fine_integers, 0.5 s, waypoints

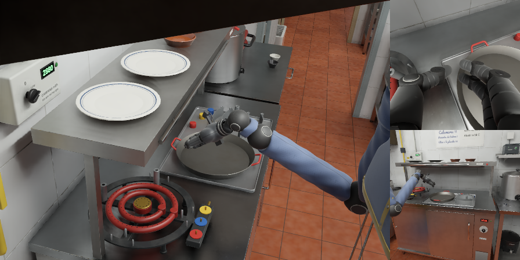R 679 -561 161, 63 -39 -67, -59 -81 -8, 12, tips 0 -17 175, 15 18 178, -15 18 178. Base. Camera 579 856 1070, 5 -86 -51, -99 -10 5
67865,-56067,16055,25722,-8859,11706,1234,0,-1723,17548,1517,1767,17751,-1517,1756,17762,0,0,0

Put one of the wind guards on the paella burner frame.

55389,-72731,15862,24318,-13690,8379,1605,0,-1958,17675,1517,1813,17856,-1517,1856,17762,-12,-1,-2
